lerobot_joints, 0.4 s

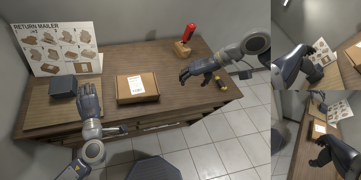R joints 51 83 -77 86 101 -79 -32, 497 -183 1023, -9 -9 -99, 38 92 -12, 68, tips 15 5 124, 21 88 125, 4 89 125, -12 89 122, -28 91 109. L joints 79 63 -117 119 -35 -55 90, 528 255 995, 72 14 -68, -69 1 -73, 83, tips 15 2 125, 21 -95 126, 4 -96 125, -12 -96 121, -27 -96 107. Torso joints 593. Base. Camera 260 133 1473, 48 -11 -87, -20 -98 2
{"right_j1.pos": 50.8, "right_j2.pos": 83.2, "right_j3.pos": -76.8, "right_j4.pos": 86.4, "right_j5.pos": 100.5, "right_j6.pos": -78.6, "right_j7.pos": -32.5, "right_grip.pos": 71, "right_thumb_x.pos": 14.5, "right_thumb_y.pos": 5.4, "right_thumb_z.pos": 124.0, "right_index_x.pos": 21.0, "right_index_y.pos": 88.2, "right_index_z.pos": 124.9, "right_middle_x.pos": 4.3, "right_middle_y.pos": 88.9, "right_middle_z.pos": 125.4, "right_ring_x.pos": -12.0, "right_ring_y.pos": 89.1, "right_ring_z.pos": 122.0, "right_little_x.pos": -27.9, "right_little_y.pos": 91.0, "right_little_z.pos": 108.6, "left_j1.pos": 78.6, "left_j2.pos": 63.3, "left_j3.pos": -117.3, "left_j4.pos": 118.7, "left_j5.pos": -34.9, "left_j6.pos": -55.0, "left_j7.pos": 90.2, "left_grip.pos": 86, "left_thumb_x.pos": 14.8, "left_thumb_y.pos": 2.3, "left_thumb_z.pos": 124.8, "left_index_x.pos": 20.6, "left_index_y.pos": -95.4, "left_index_z.pos": 125.5, "left_middle_x.pos": 3.5, "left_middle_y.pos": -95.9, "left_middle_z.pos": 125.1, "left_ring_x.pos": -12.1, "left_ring_y.pos": -96.1, "left_ring_z.pos": 121.2, "left_little_x.pos": -27.0, "left_little_y.pos": -95.6, "left_little_z.pos": 106.7, "t1.pos": 593.4, "forward.pos": 0.0, "left.pos": 0.0, "turn_left.pos": 0.0}

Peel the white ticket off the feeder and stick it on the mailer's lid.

{"right_j1.pos": 50.5, "right_j2.pos": 83.3, "right_j3.pos": -76.8, "right_j4.pos": 86.2, "right_j5.pos": 100.6, "right_j6.pos": -78.7, "right_j7.pos": -32.3, "right_grip.pos": 71, "right_thumb_x.pos": 14.6, "right_thumb_y.pos": 6.0, "right_thumb_z.pos": 124.0, "right_index_x.pos": 21.0, "right_index_y.pos": 88.3, "right_index_z.pos": 125.4, "right_middle_x.pos": 4.2, "right_middle_y.pos": 89.1, "right_middle_z.pos": 125.5, "right_ring_x.pos": -12.1, "right_ring_y.pos": 89.0, "right_ring_z.pos": 122.0, "right_little_x.pos": -28.0, "right_little_y.pos": 90.9, "right_little_z.pos": 108.6, "left_j1.pos": 78.5, "left_j2.pos": 63.3, "left_j3.pos": -117.3, "left_j4.pos": 118.7, "left_j5.pos": -35.0, "left_j6.pos": -55.1, "left_j7.pos": 90.2, "left_grip.pos": 86, "left_thumb_x.pos": 14.9, "left_thumb_y.pos": 1.9, "left_thumb_z.pos": 124.8, "left_index_x.pos": 20.6, "left_index_y.pos": -95.2, "left_index_z.pos": 125.4, "left_middle_x.pos": 3.6, "left_middle_y.pos": -96.0, "left_middle_z.pos": 125.0, "left_ring_x.pos": -12.1, "left_ring_y.pos": -96.3, "left_ring_z.pos": 121.2, "left_little_x.pos": -27.8, "left_little_y.pos": -96.5, "left_little_z.pos": 106.8, "t1.pos": 593.4, "forward.pos": 0.0, "left.pos": 0.0, "turn_left.pos": 0.0}
